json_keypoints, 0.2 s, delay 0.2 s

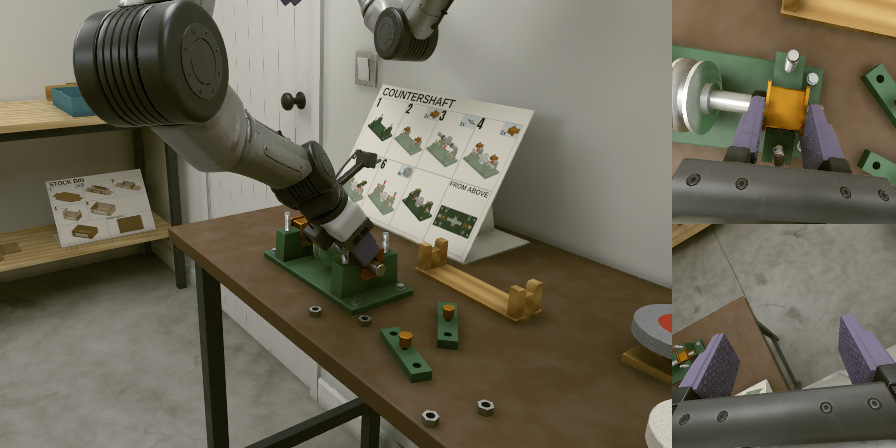R 592 -162 454, 25 72 -64, 94 -34 -1, 94. L 24 60 85, 5 -63 -78, -100 0 -6, 36. Base. Camera -651 594 437, 76 -55 -34, -58 -81 2
{"right": {"points": [561.9, -248.8, 531.0, 538.5, -142.8, 454.4, 645.8, -181.3, 453.2]}, "left": {"points": [18.9, 135.3, 178.4, -3.5, 59.9, 83.5, 52.3, 59.7, 86.9]}, "base": [0.0, 0.0, 0.000]}

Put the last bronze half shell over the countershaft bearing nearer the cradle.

{"right": {"points": [562.5, -248.7, 531.8, 539.1, -142.7, 455.2, 646.4, -181.2, 454.0]}, "left": {"points": [25.2, 136.6, 173.1, 1.8, 60.9, 80.1, 47.7, 60.8, 80.0]}, "base": [0.1, 0.0, 0.000]}
